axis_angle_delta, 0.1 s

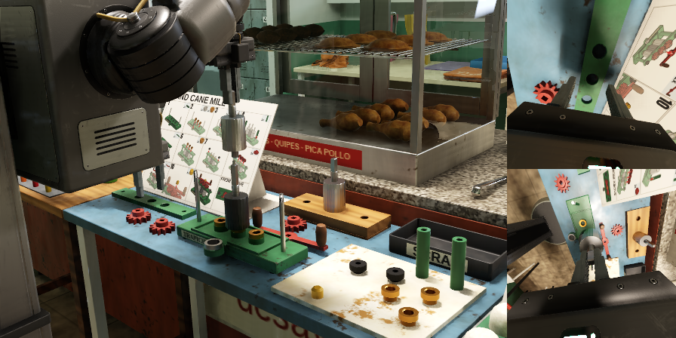R 451 -13 324, 0 0 -100, 100 -3 0, 11. L 473 330 47, 0 0 -100, 100 0 0, 57. Base. Camera -442 -908 557, 69 65 -30, 67 -74 -5

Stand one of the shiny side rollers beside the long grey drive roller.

right position: -2.3 1.9 -4.4; rotation: -0.05 1.00 0.05 0.4; gripper: 0.0
left position: 0.0 0.0 0.1
base: 0.0 0.0 0.0
